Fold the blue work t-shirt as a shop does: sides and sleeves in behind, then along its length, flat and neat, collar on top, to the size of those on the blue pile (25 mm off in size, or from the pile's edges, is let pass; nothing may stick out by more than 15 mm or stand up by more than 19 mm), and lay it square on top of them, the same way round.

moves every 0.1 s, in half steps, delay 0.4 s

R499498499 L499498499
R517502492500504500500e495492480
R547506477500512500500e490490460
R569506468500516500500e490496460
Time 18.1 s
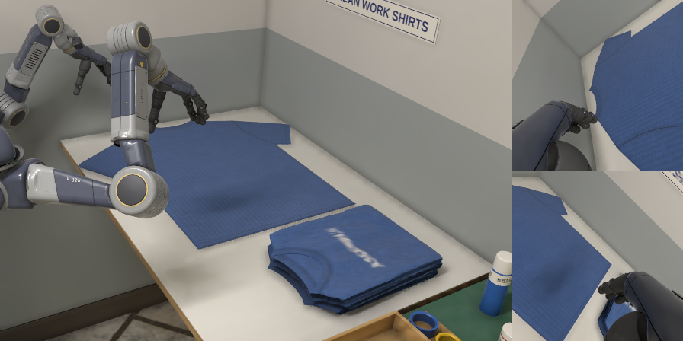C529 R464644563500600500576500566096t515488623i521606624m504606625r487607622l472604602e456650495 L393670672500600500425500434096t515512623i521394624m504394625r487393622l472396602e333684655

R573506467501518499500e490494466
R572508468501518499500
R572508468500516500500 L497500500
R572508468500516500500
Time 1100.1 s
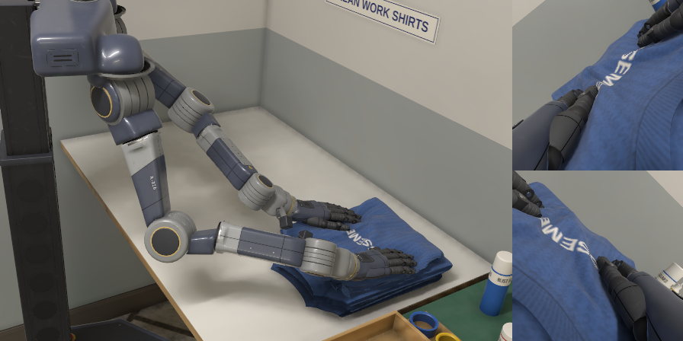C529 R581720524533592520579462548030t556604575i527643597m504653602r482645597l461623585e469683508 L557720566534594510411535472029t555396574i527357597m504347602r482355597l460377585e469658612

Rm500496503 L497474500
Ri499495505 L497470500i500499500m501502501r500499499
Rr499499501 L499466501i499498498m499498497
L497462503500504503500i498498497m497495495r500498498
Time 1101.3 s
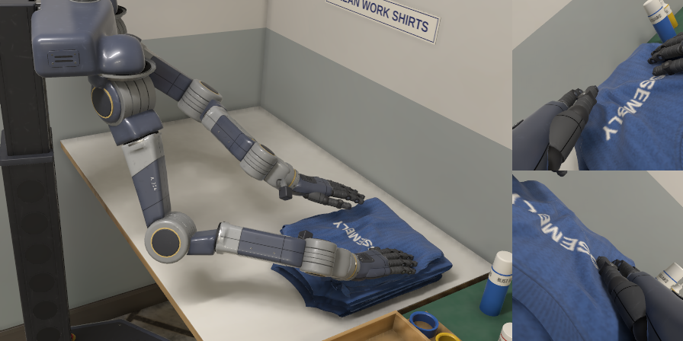C529 R581720524533592520579462548030t556604575i526643597m504653602r482645597l461623585e469683508 L555703567530595507407531478029t555396574i527357597m504346602r483355597l460377585e473655624

L486470508500518503500
L486472508498516504500
Ri500495506r500498501 L484474509498516504500
L483474508500516503500
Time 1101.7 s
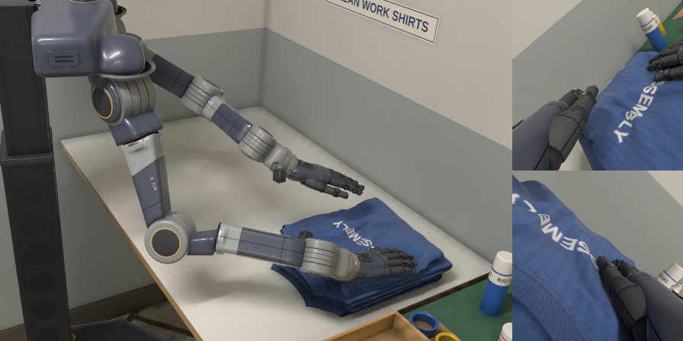C529 R581720524533592520579462548030t556604575i526644596m504653602r482645597l461623585e469684508 L553696568528596504405528488030t555396574i527357597m504346601r483355597l460377585e474655631

L481478507501516504500
Rm500496505 L483480505501516504500
Ri501495505r500498503 L484482507500516503500e501492527
L484484507499514501500
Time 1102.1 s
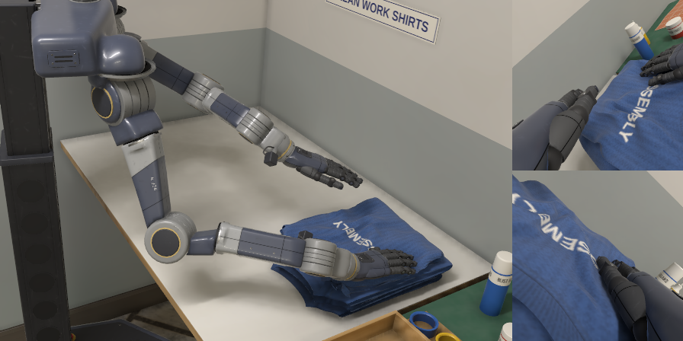C529 R581720524533592520579462548030t556604575i527644597m504653602r482645597l461623585e469684508 L550690570525597500403525500030t555396574i527357597m504346601r483355597l460377585e474656639

Ri501495504 L484486507500512503500
Rr500499502 L483488505500512503500
L484490507500512503500
Rm501497503r500499501 L486494505500510503500
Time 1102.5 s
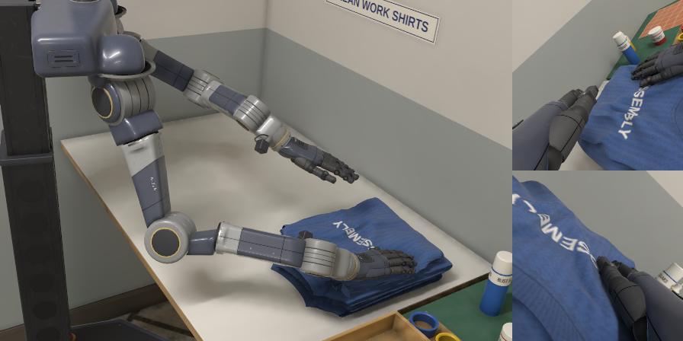C529 R581720524533592520579462548030t556604575i527643597m504653602r482644597l461623585e469683508 L546686571523597498403523512030t555396574i527357597m504346601r483355597l460377585e473655645

L487494504500508503500
Ri500496505
hold
hold
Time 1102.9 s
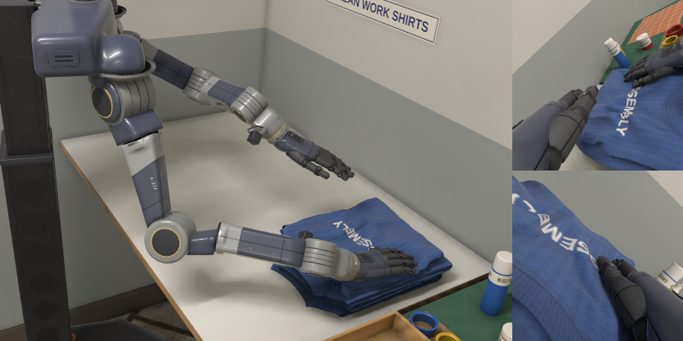C529 R581720524533592520579462548029t556604575i527643596m504653602r482645598l461623585e469683508 L543684572521598496405521521030t555396574i527357597m504346601r483355597l460377585e473655649

Rm500497504
hold
hold
L500500500
Rm500497503
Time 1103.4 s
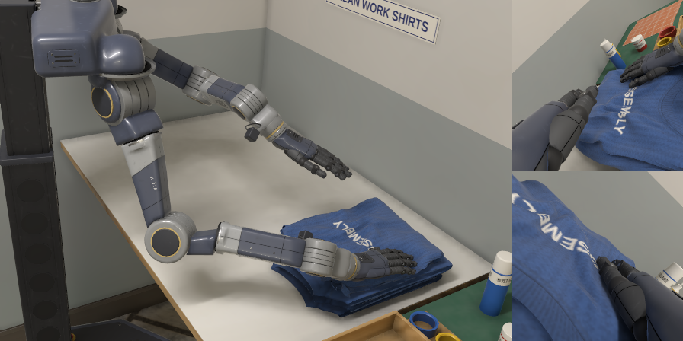C529 R581720524533592519579462548030t556604575i527644596m505653602r482645597l461623585e469683508 L542683572520598495405521523030t555396574i527357597m504346601r483355597l460377585e472655651

hold
Rm500496503
Ri499495506r500499502
Li499506507m500501501r501509509l501502502
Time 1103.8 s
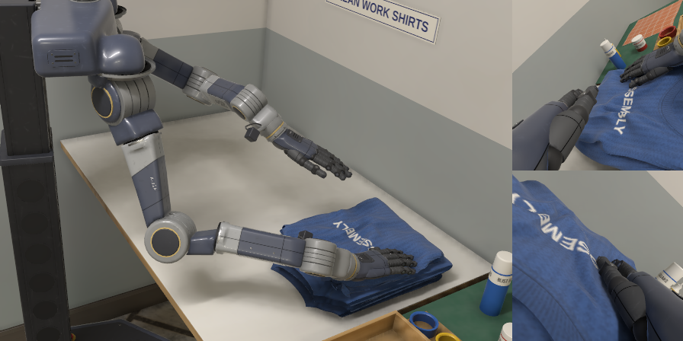C529 R581720524533592519579462548030t556604575i527644596m504654602r482645597l461623585e469683508 L542683572520598495405520523030t555396574i527357597m504346601r483355597l460377585e472655650

hold
Lr501508508
Rr500499501 Lm500498497r501505504
Ri500494505
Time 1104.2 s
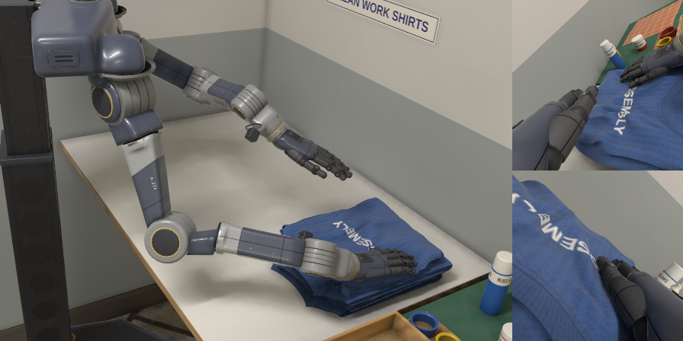C529 R581720524533592520579462548030t556604575i527644596m504653601r482645597l461623585e469683509 L542683572520598495405520523030t555396574i527357597m504346601r483355597l460377585e472655650

Rm500497504
hold
Ri500495505
hold
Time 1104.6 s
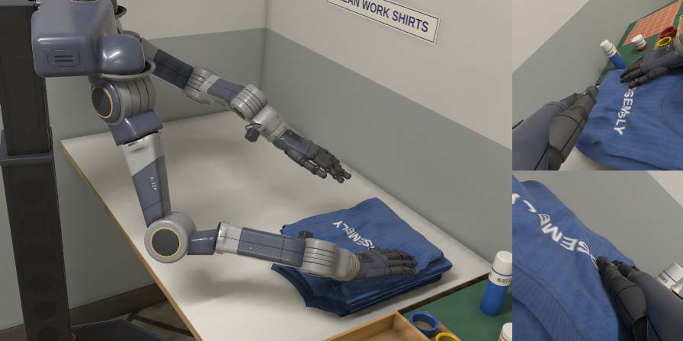C529 R581720524533592520579462548030t556604575i526644597m504653601r482645598l461623585e469683508 L542683572520598495405521523025t555396574i526363604m504349605r484364607l461379588e472655650

hold
Ri500495506 L501500501499498499500
Rr500498501 L503500500500494497500
L504502499500490497500
L504502499500490497500
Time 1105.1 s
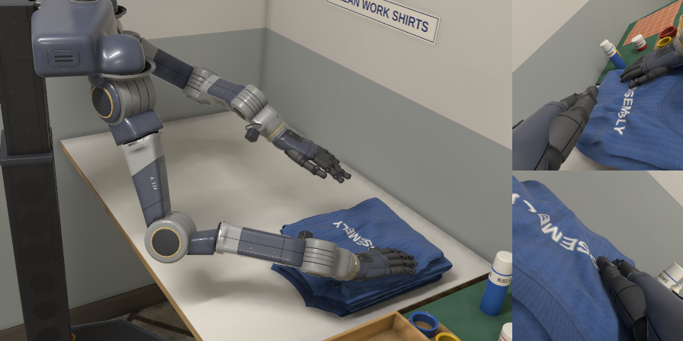C529 R581720524533592519579462548030t556604575i527643596m504653602r482645597l461623585e469683509 L542683572520598495405520523025t555396574i526363604m504349605r484366608l461379588e472655650

L506504500500488497500
L504506499499488496500
Rm500497504 L506510497500488494500
L507512499502486496500
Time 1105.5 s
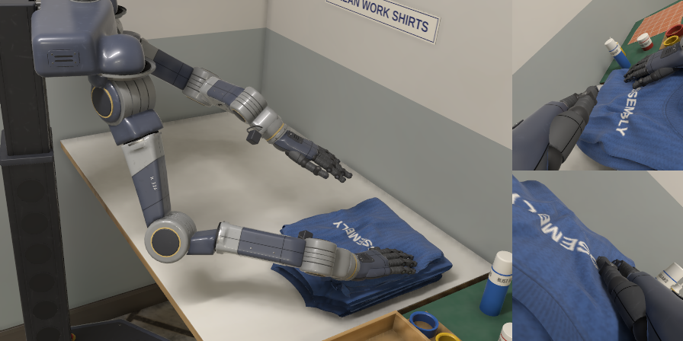C529 R581720524533592519579462548030t556604575i527643597m504653602r482645597l461623585e469683508 L543684572522598496404522518025t555396574i526363604m504349605r484366608l461379588e473655649

L509514497500484497500
Rm500496504 L509516497499484496500
Rr500499502 L509518497500484494500
L510520499502484496500
